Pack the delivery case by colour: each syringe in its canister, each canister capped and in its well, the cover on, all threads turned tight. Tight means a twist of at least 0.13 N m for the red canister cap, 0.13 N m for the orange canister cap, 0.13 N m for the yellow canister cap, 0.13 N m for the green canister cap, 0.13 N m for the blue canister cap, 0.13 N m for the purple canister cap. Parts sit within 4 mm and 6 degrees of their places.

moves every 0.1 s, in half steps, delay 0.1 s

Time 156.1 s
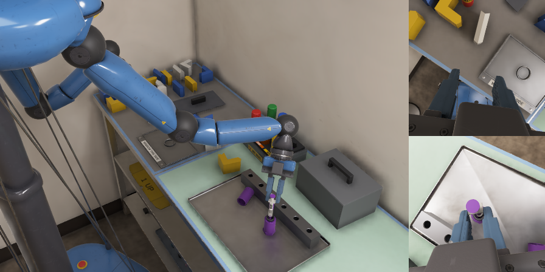C538 R546742474480580443405499532020e478687501 L422724609519594529583500445050e347707563

R500552500
R500542500
R500528500500500498518
R500514500
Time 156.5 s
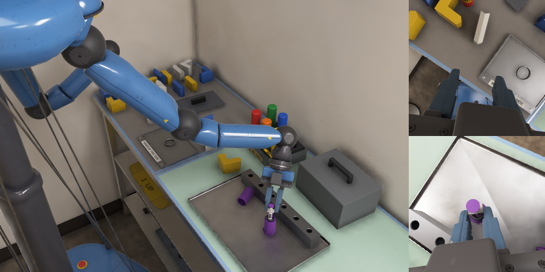C538 R546752473480579443405499532020e480685501 L422724609519594529583500445050e347707563

hold
R500500500500500500500
hold
hold
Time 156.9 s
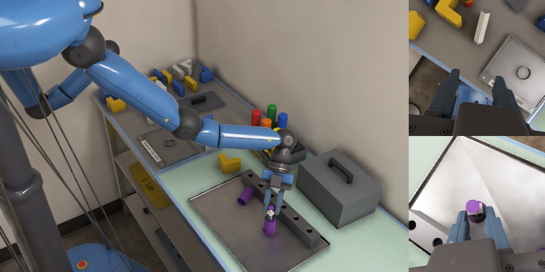C538 R545754473480579442405500532033e481685501 L422724609519594529583500445050e347707563

hold
hold
hold
R500484500
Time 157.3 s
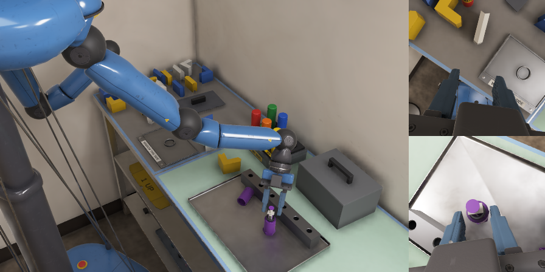C538 R546754473480579443405500532038e481685501 L422724609519594529583500445050e347707563

R500466502500500500512
R497450505502502500500
R488446515504504499500
R472466546512510495500
